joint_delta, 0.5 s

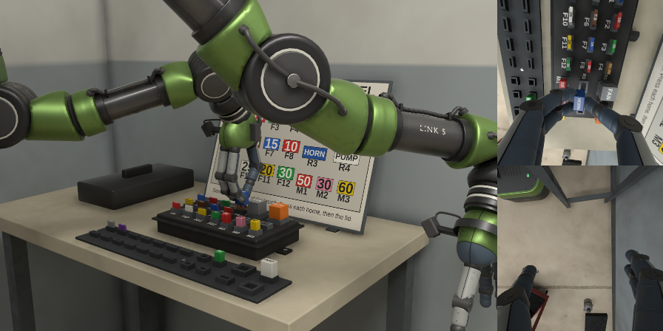R joints 34 37 42 -23 -112 -36, 493 -551 6, 0 0 -100, 100 0 0, 126, tips 0 -75 146, 12 74 147, -12 74 147. L joints -42 17 89 -28 -76 -137, 520 -104 104, 2 1 -100, 100 3 2, 8, tips 0 12 144, 12 -14 146, -12 -14 146. Torso joints 753. Base. Camera -225 -773 376, 73 64 -22, 66 -75 -1

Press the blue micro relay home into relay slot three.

L513502468505529502492t500474486i500524488m500525488 B500500500
